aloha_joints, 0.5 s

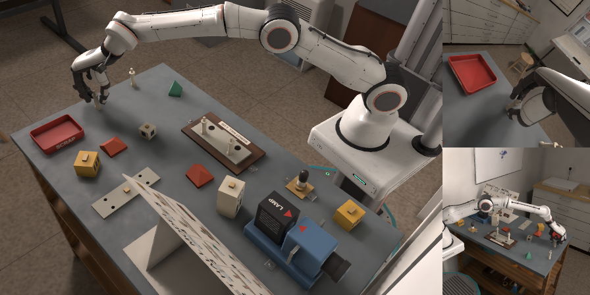R joints 43 59 44 -25 48 8, 693 -593 52, 0 1 -100, 55 -83 0, 25, tips 22 43 177, 34 90 178, 9 90 178, -14 57 94, -31 55 85. Torso joints 429. Camera 964 373 849, -44 -52 -73, -80 60 6
[0.742, 1.026, 0.770, -0.434, 0.846, 0.136, 0.18, 0.022, 0.043, 0.177, 0.034, 0.090, 0.178, 0.009, 0.090, 0.178, -0.014, 0.057, 0.094, -0.031, 0.055, 0.085, 0.429]

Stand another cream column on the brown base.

[0.742, 1.025, 0.770, -0.435, 0.847, 0.137, 0.08, 0.021, 0.051, 0.177, 0.034, 0.082, 0.178, 0.009, 0.084, 0.178, -0.014, 0.057, 0.094, -0.030, 0.055, 0.084, 0.429]
